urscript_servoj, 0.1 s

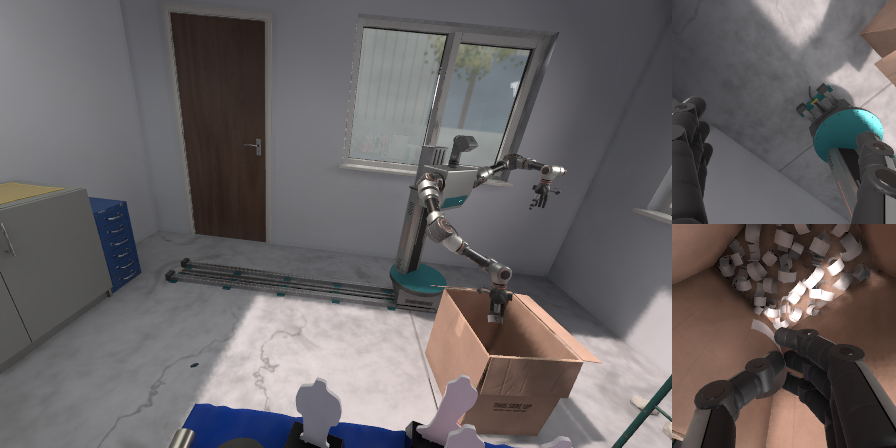R joints 60 38 -93 80 55 -57 -56, 666 -307 498, 24 -2 -97, -33 94 -10, 0, tips 0 -8 144, 23 2 145, 0 6 147, -23 1 145. L joints -20 112 24 104 -69 88 -68, 441 444 923, 0 0 -100, 0 -100 0, 126, tips 0 76 145, 23 -74 147, 0 -74 147, -23 -74 147. Torso joints 504. Base. Camera 1001 -1635 1342, -73 56 -38, 57 81 10
servoj([1.0408, 0.6568, -1.6300, 1.3941, 0.9683, -0.9951, -0.9732]) # right
rq_move(255) # right
set_thumb([0.000, -0.008, 0.144]) # right
set_index([0.023, 0.002, 0.145]) # right
set_middle([0.000, 0.006, 0.147]) # right
set_ring([-0.023, 0.001, 0.145]) # right
servoj([-0.3411, 1.9596, 0.4217, 1.8155, -1.2032, 1.5341, -1.1850]) # left
rq_move(0) # left
set_thumb([0.000, 0.076, 0.145]) # left
set_index([0.023, -0.074, 0.147]) # left
set_middle([0.000, -0.074, 0.147]) # left
set_ring([-0.023, -0.074, 0.147]) # left
set_torso([0.504])
set_base([0.000, 0.000, 0.0000])

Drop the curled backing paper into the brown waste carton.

servoj([1.0465, 0.6633, -1.6268, 1.4073, 0.9711, -1.0043, -0.9718]) # right
set_thumb([0.000, -0.009, 0.144]) # right
set_index([0.023, 0.003, 0.145]) # right
set_middle([0.000, 0.007, 0.147]) # right
set_ring([-0.023, 0.002, 0.145]) # right
